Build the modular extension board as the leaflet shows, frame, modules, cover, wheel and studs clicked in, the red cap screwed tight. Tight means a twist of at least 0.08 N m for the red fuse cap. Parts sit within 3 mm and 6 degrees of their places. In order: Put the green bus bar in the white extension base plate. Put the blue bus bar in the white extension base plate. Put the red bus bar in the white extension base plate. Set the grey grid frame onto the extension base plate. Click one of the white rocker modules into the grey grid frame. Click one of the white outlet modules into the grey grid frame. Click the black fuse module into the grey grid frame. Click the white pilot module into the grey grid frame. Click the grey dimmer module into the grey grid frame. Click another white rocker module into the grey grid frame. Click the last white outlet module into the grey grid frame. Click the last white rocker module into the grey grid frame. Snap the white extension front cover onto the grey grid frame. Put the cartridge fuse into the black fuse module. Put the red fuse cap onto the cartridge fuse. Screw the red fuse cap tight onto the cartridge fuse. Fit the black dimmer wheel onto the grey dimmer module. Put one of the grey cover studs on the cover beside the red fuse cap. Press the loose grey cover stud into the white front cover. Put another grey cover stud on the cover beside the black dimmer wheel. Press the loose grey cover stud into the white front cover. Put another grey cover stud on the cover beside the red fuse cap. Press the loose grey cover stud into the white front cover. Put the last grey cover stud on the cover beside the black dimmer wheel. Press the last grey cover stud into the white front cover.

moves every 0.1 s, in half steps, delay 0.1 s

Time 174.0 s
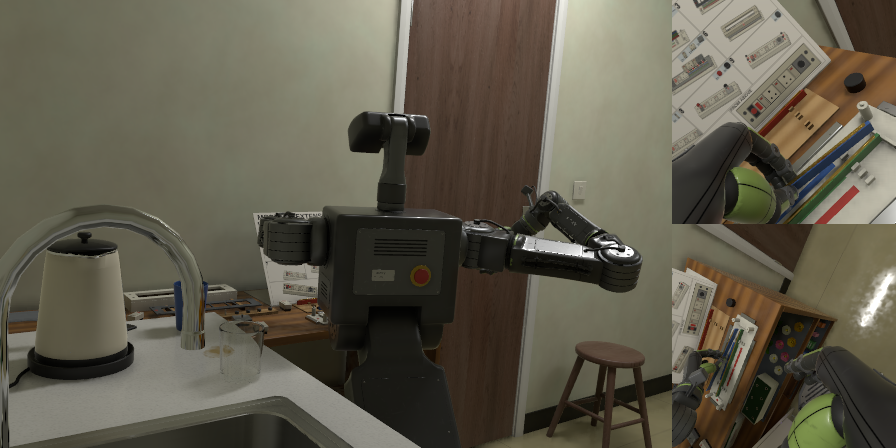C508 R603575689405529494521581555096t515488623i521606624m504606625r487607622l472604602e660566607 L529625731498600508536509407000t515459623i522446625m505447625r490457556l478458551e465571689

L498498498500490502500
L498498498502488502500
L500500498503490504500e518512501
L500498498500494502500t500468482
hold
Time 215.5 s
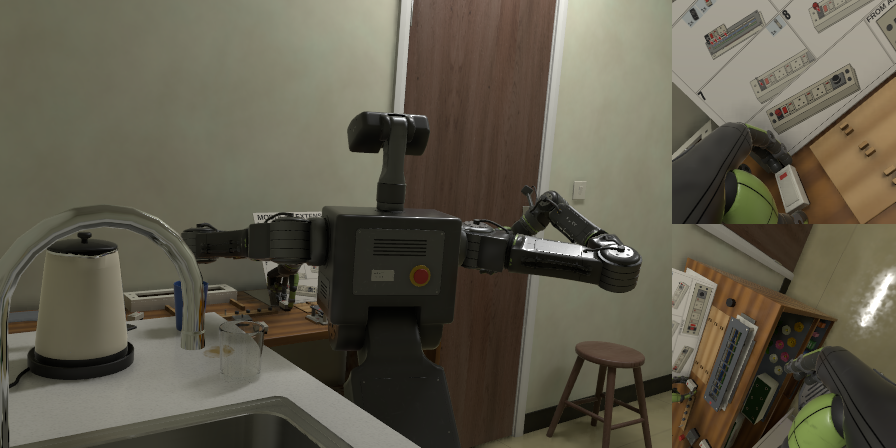C508 R603575689405529494521581555096t515488623i521606624m504606625r487607622l472604602e660567607 L471629728500600500546500411047t515484625i524422625m506422625r490460566l479461560e419578662

Lt500496500i500505500m500505500
Lt500499500i500501500m500501500
Lt501485497i499506499m500506498r500500499l500500499
Lt502470492i498513497m499513496r500500497l500500497
Lt504460486i498519495m499518493l501500497
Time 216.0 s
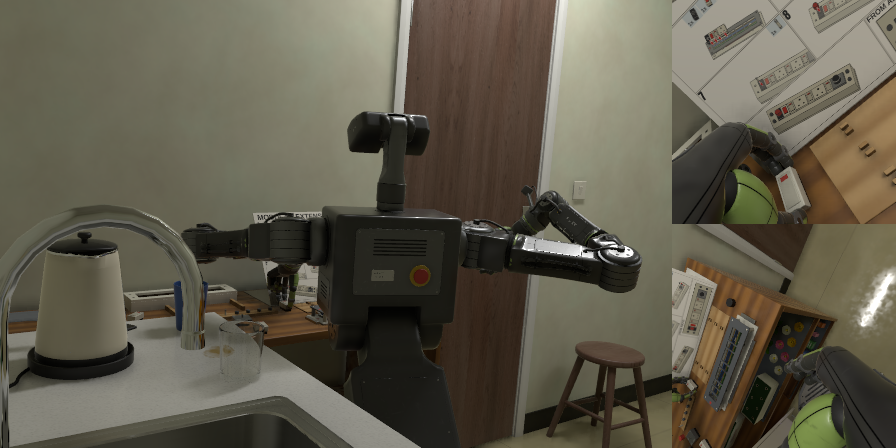C508 R603575689405529494521581555096t515488623i521606624m504606625r487607622l472604602e660567607 L471629728500600500546500411040t515482624i524426625m506426625r490460566l479461559e419578662

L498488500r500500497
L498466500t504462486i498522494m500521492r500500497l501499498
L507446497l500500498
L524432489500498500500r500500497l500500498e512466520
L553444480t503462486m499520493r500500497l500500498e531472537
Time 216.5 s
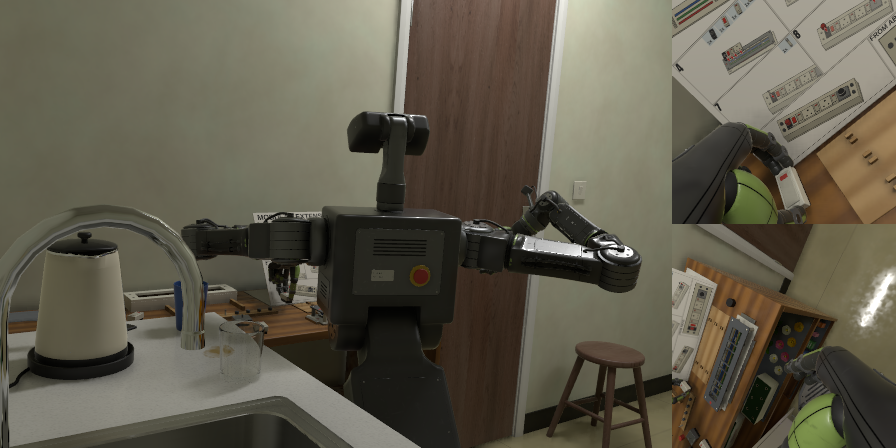C508 R603575689405529494521581555096t515488623i521606624m504606625r487607622l472604602e660567607 L472621727500600500547500412038t515480624i523426625m507426625r490460561l479460555e419575663

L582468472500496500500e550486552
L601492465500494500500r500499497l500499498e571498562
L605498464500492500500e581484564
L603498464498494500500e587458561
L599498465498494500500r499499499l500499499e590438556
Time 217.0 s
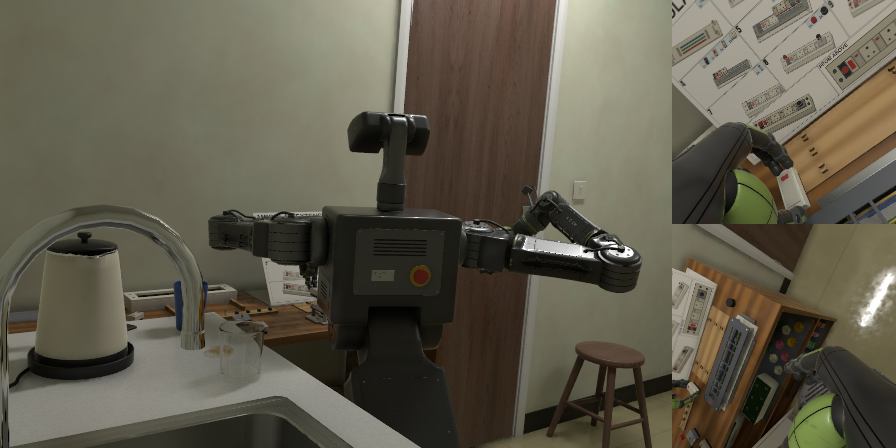C508 R603575689405529494521581555096t515488623i521606624m504606625r487607622l472604602e660567607 L497615719500600501551501414013t516464621i522436623m506435622r491459557l479460552e433570676

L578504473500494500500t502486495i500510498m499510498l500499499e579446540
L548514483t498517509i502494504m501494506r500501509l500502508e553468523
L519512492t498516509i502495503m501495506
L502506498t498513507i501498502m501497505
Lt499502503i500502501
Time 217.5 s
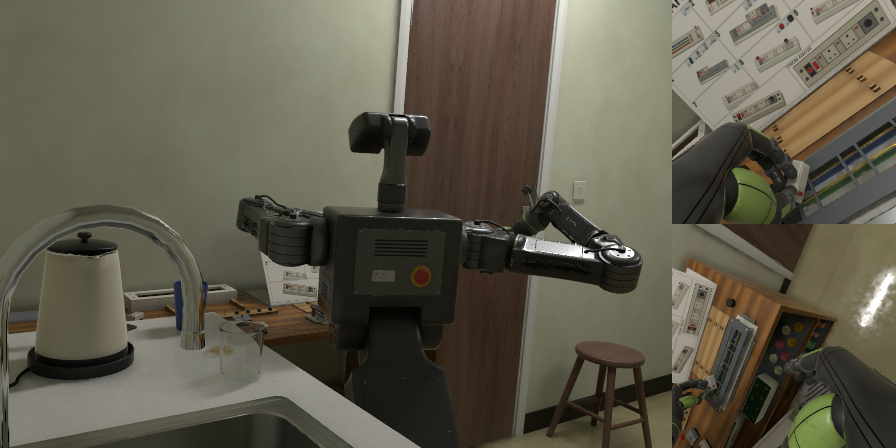C508 R603575689405529494521581555096t515488623i521606624m504606625r487607622l472604602e660567608 L512617715500600501554501416007t515462623i524438625m506441624r490460565l478461559e450560685

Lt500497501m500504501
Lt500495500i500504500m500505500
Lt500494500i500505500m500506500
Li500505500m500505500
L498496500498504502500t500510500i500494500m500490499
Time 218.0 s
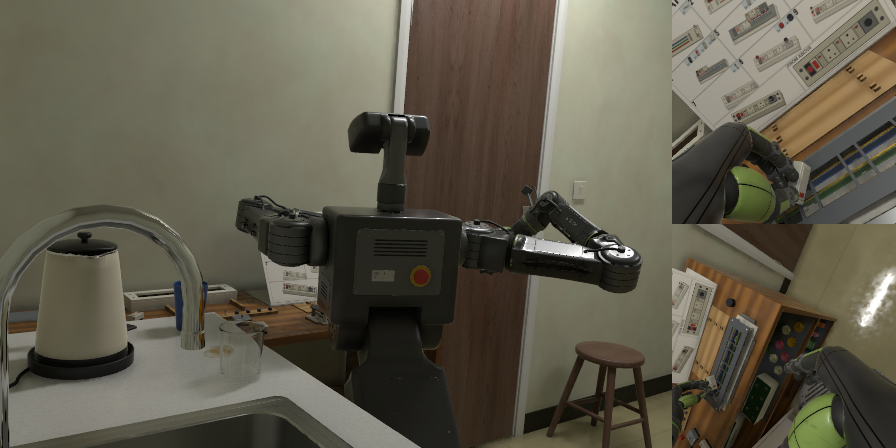C508 R603575689405529494521581555096t515488623i521606624m504606625r487607622l472604602e660567607 L511617715500600500554500416000t515459625i524444626m506447626r490460566l478461560e450560685

L500488502494514511500t500524500i499484500m500476499
L503482504488524525500t500529500i500478500m500472499e530452507
L505484505485536537500t500523499i500479500m500478500e544436508
L507490505482546546500t500512499i500486500m500489500e552448509
L507494505485550552500e554464508
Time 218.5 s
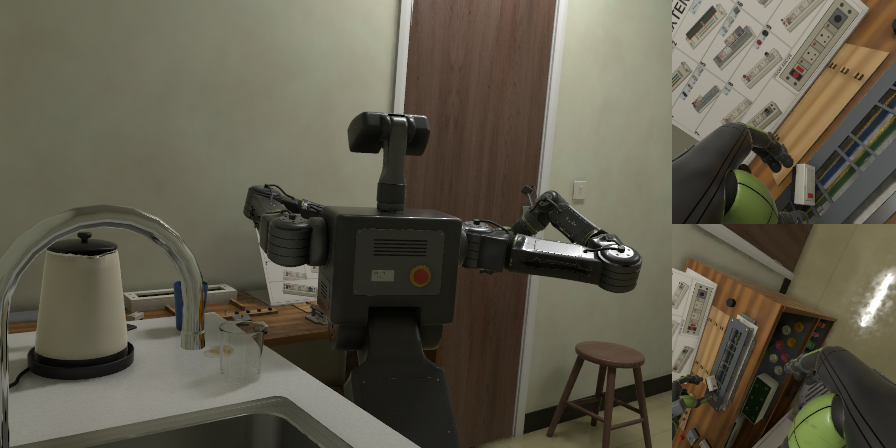C508 R603575689405529494521581555096t515488623i521606624m504606625r487607622l472604602e660567607 L512614715478597493534501406051t515487625i524422626m507419625r490460566l478461560e455552686

L505494503489550553500
L502496502495550552500
L502500502499546547500e540506507
L502510500503534536500e524532510
L502518498502520522500e516538509
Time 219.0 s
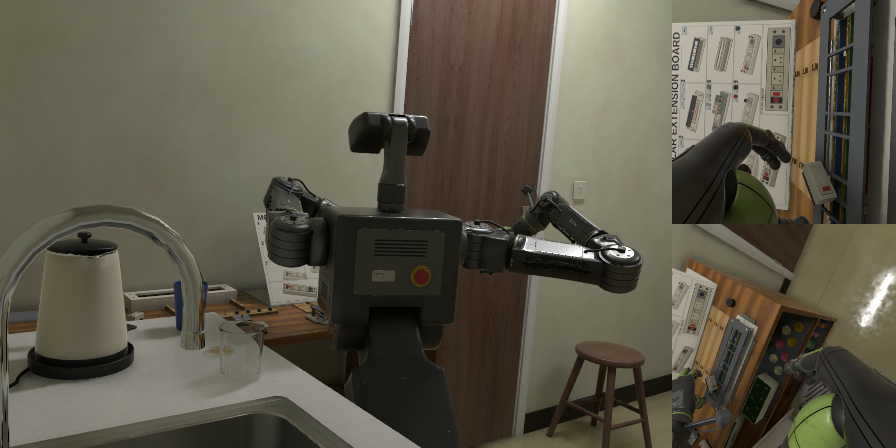C508 R603575689405529494521581555096t515488623i521606624m504606625r487607622l472604602e660567607 L512613717436577506490500400057t515489624i523417626m507417625r490460566l478461560e468546688

L500512500502510510500e509520504
hold
hold
L498498498
L498504498
L498518498500498498500e499534504
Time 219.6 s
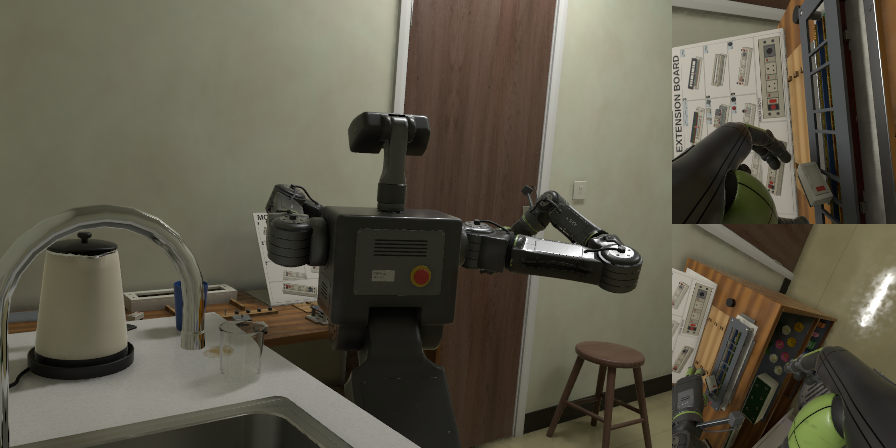C508 R603575689405529494521581555096t515488623i521606624m504606625r487607622l472604602e660567607 L512615717431572512483500401057t515489624i523417626m507417625r490460566l478461560e470551689

L498530498e495550505
L496530501500498498500e494548503
L498524500e500532502
Re500498500 Le504514501
L500502498
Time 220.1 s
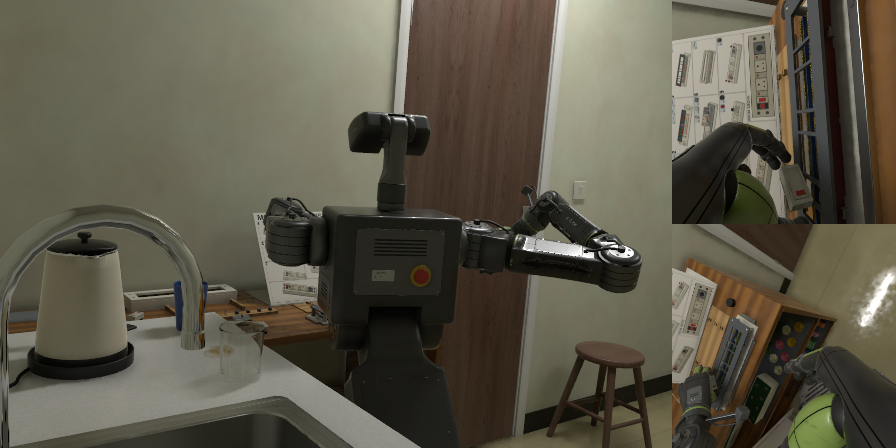C508 R603575689405529494521581555096t515488623i521606624m504606625r487607622l472604602e660566607 L511622717432573510485500401057t515489624i523417626m507417625r490460566l478461560e468560690

hold
hold
Lt500493500i500499499m500505500
Le498508500
Li500499500m500505500
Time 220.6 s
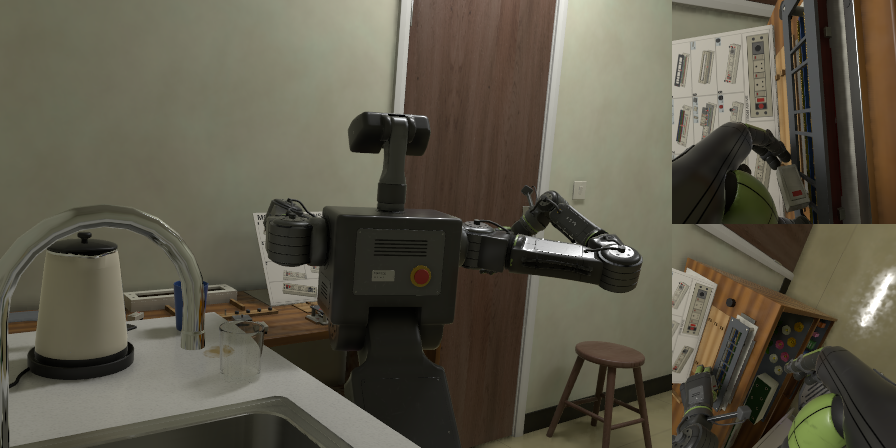C508 R603575689405529494521581555096t515488623i521606624m504606625r487607622l472604602e660566607 L512622717432573510485500401056t515488624i523416626m507418625r490460566l478461560e469561690

Lt500496500m500505500
L498498500t500497500m500505500
Lt500497500m500505500
Lt501500500m500501500
Lt501492499i500504500m500503499r500499499l501499498
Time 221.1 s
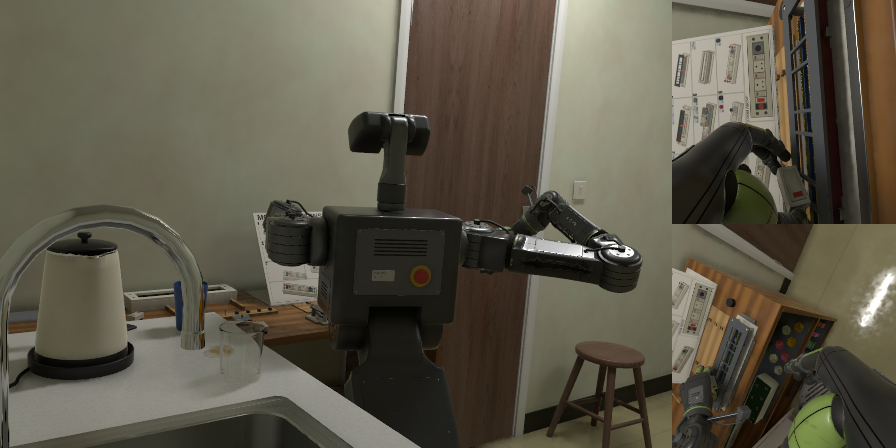C508 R603575689405529494521581555096t515488623i521606624m504606625r487607622l472604602e660566607 L512622717432573511485500401047t515482624i523415625m506425625r490460566l478461560e468562690

Lt501484497i500508500m500507498r500500497
Lt501480496i500510499m499509497l501500497
L498492498500500498500t500483496m499510497r500500497l501500497e496510501
L493472495499504496500t500482496i500507499m499515496r500500497e481504497
L484462491498514488500r500500497l500500498
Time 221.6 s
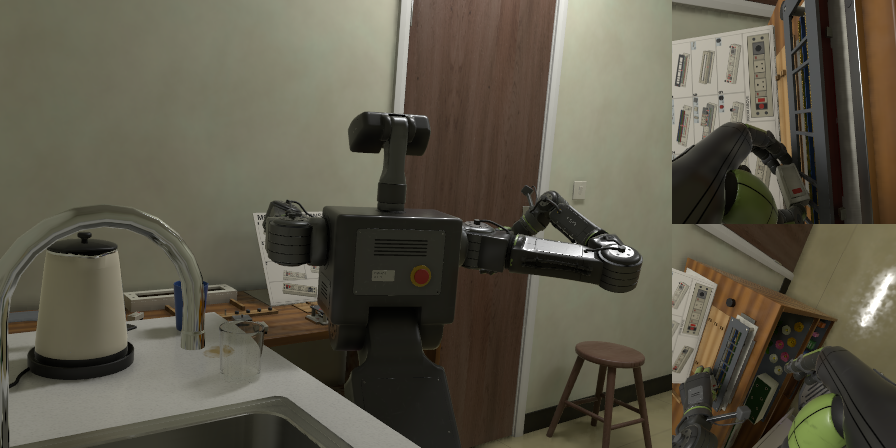C508 R603575689405529494521581555096t515488623i521606624m504606625r487607622l472604602e660566607 L512621717432573510485500401040t516478624i523422625m506424625r490460563l479461557e468562690

L466470484493534475500r500500497l500500498
L452488474487548464500r500500497l500500498
L445496469482554461500
L445498469479558461500t499481496r499499498l500499498
L448498471473558464500
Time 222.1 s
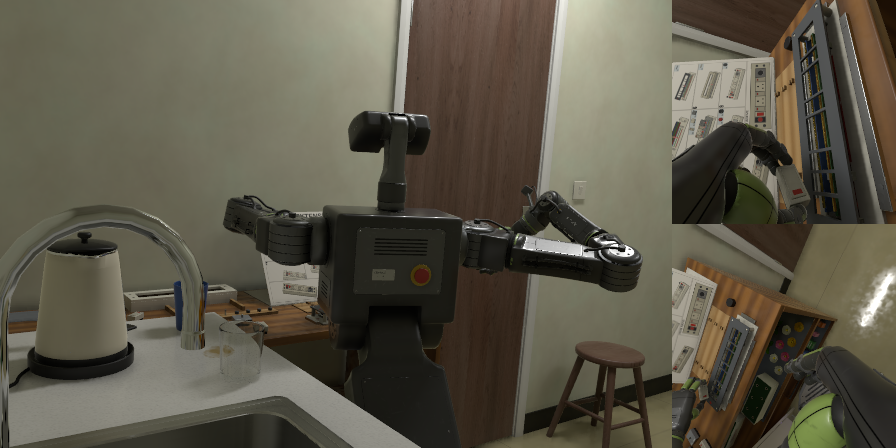C508 R603575689405529494521581555096t515488623i521606624m504606625r487607622l472604602e660566607 L504616712457588522454499411040t516479624i524423625m506425625r491460559l479461554e438560680

L450500473469556467500
L453498476470552469500r500499498l500499499
L456498482471550473500
Re500498500 L459498485467548478500e470508451
L459498487466546482500r500498499l500499499e485526476
